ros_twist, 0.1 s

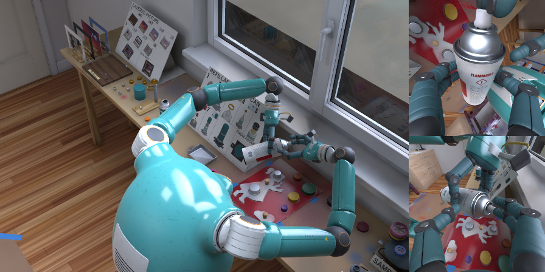R 503 31 286, -16 92 -36, 99 17 0, 60, tips 0 -39 145, 12 38 146, -12 38 146. L 465 90 252, -39 -38 -83, -53 -64 55, 59, tips 0 39 145, 12 -37 147, -12 -38 147. Base. Camera -557 -831 1562, 45 58 -68, 78 -62 -1

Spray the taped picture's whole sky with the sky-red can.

right_twist: {linear: {x: -0.027, y: 0.052, z: -0.016}, angular: {x: 0.17, y: -0.11, z: 0.01}}
right_gripper: {position: 0.045}
right_thumb: {thumb_x: 0.000, thumb_y: 0.000, thumb_z: 0.000}
right_index: {index_x: 0.000, index_y: 0.000, index_z: 0.000}
right_middle: {middle_x: 0.000, middle_y: 0.000, middle_z: 0.000}
left_twist: {linear: {x: -0.031, y: 0.058, z: -0.007}, angular: {x: 0.18, y: -0.10, z: -0.01}}
left_gripper: {position: 0.044}
left_thumb: {thumb_x: 0.000, thumb_y: 0.000, thumb_z: 0.000}
left_index: {index_x: 0.000, index_y: 0.000, index_z: 0.000}
left_middle: {middle_x: 0.000, middle_y: 0.000, middle_z: 0.000}
cmd_vel: {linear: {x: 0.000, y: 0.000}, angular: {z: 0.00}}
